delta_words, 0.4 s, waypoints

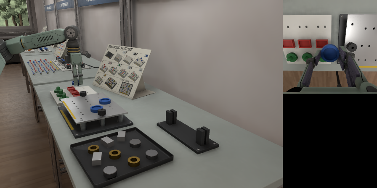R -343 320 1215, 0 100 1, 47 1 -88, 52. Base. Camera 1305, 0 31 95, 100 0 0

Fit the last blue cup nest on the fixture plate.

R right 14 down 5 near 123 tipnear 1 close 10 B500500500
